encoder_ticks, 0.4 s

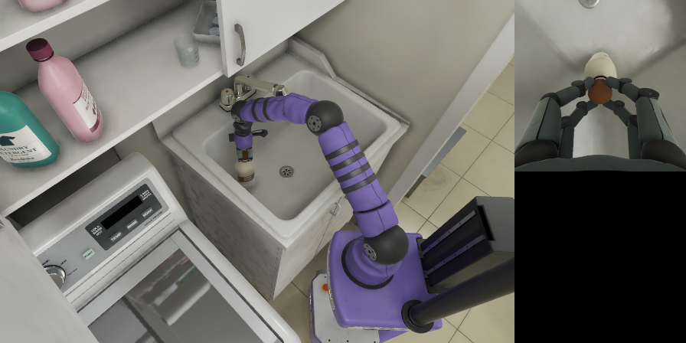R joints 60 56 24 75 -24 54 -133, 473 -439 227, 0 0 -100, -19 98 0, 15, tips 19 -16 146, 18 15 146, -18 10 146, -18 -10 146. Torso joints 593. Camera 397 338 1353, 2 -53 -85, -100 -4 0
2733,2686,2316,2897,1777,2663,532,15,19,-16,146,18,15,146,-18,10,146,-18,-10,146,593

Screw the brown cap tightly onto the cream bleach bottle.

2731,2694,2313,2896,1774,2656,533,0,17,-5,141,20,-1,139,-16,-3,140,-16,3,140,593
